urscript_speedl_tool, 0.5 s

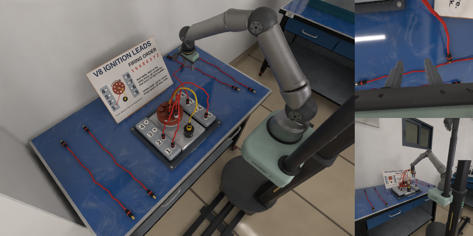R 66 823 921, 9 99 13, -71 -3 70, 39. Base. Camera 1768, 0 82 57, 100 0 0

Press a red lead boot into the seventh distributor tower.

speedl(in_tool([-0.080, 0.146, 0.066, -0.10, -0.62, -0.38]), a=5)
rq_move(127)
set_base([0.000, 0.000, 0.000])
